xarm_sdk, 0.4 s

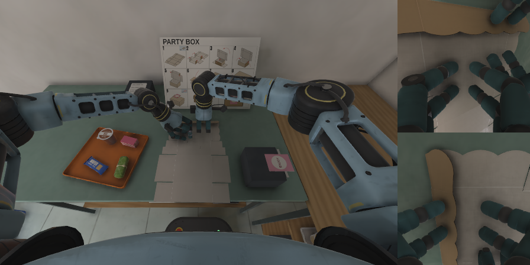R 521 -19 4, -3 0 -100, -100 0 3, 38, tips 19 -28 112, 19 26 111, -19 26 111, -19 -28 113. L 472 51 21, 1 -52 -85, 1 -85 52, 13, tips 19 15 131, 19 -15 131, -19 -14 131, -19 15 131. Base. Head 0 54. Camera 123 1 516, 58 0 -81, 0 -100 0
right.set_servo_cartesian([521.2, -18.5, 4.4, 178.1, 0.2, -90.0])
right.set_gripper_position(291)
right.move_thumb(18.6, -28.3, 112.4)
right.move_index(18.6, 26.2, 110.8)
right.move_middle(-18.6, 26.3, 110.8)
right.move_ring(-18.6, -28.3, 112.5)
left.set_servo_cartesian([472.5, 51.5, 21.4, 148.4, -0.1, 0.5])
left.set_gripper_position(98)
left.move_thumb(18.6, 14.5, 131.2)
left.move_index(18.6, -14.5, 130.9)
left.move_middle(-18.6, -14.4, 130.9)
left.move_ring(-18.6, 14.5, 131.2)
base.move(0.0, 0.0, 0.0)
head.move(0.0, 54.4)

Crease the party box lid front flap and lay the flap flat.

right.set_servo_cartesian([543.9, -18.9, 3.6, 193.8, 0.0, -89.9])
right.set_gripper_position(281)
right.move_thumb(18.7, -27.2, 111.3)
right.move_index(18.6, 25.8, 110.9)
right.move_middle(-18.6, 25.8, 110.8)
right.move_ring(-18.6, -27.7, 112.0)
left.set_servo_cartesian([473.1, 52.0, 15.7, 148.5, 0.0, 0.6])
left.set_gripper_position(183)
left.move_thumb(18.6, 14.2, 130.9)
left.move_index(18.6, -25.6, 133.8)
left.move_middle(-18.6, -27.4, 133.9)
left.move_ring(-18.6, 14.8, 130.7)
base.move(-0.1, -0.1, 0.0)
head.move(0.1, 54.3)
